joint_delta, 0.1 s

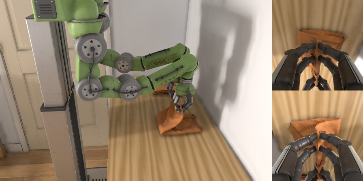R joints -16 -7 72 45 127 144 -40, 502 -59 928, -3 6 -100, -100 -1 3, 2, tips 19 -6 147, 18 12 146, -18 9 147, -18 -9 148. L joints -15 -7 70 49 64 -147 -103, 501 68 929, -4 -6 -100, 100 1 -4, 1, tips 18 6 146, 18 -11 146, -18 -11 146, -18 7 147. Torso joints 728. Base. Camera 193 -1037 1554, 7 88 -46, 100 -8 0

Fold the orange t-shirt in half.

R510573438455522482506498t500531480i500460474m500458470r500542469 L511568437464487526471499t500472482i500540473m500539474r500460471 B500500500
